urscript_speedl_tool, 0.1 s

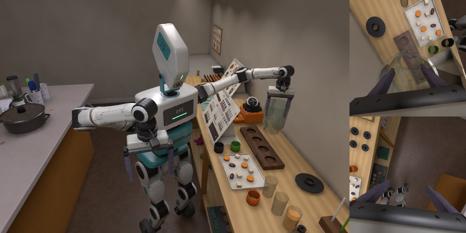R -96 570 559, 0 100 0, -97 -1 -23, 128. L 574 654 1097, 0 100 0, -97 0 24, 90. Base. Camera 932, -1 51 86, 100 2 0

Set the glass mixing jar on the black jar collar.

speedl(in_tool([0.000, 0.000, 0.000, 0.00, 0.00, 0.00]), a=5) # right
rq_move(0) # right
speedl(in_tool([0.000, 0.000, 0.000, 0.00, 0.00, 0.00]), a=5) # left
rq_move(46) # left
set_base([0.000, 0.000, 0.00])
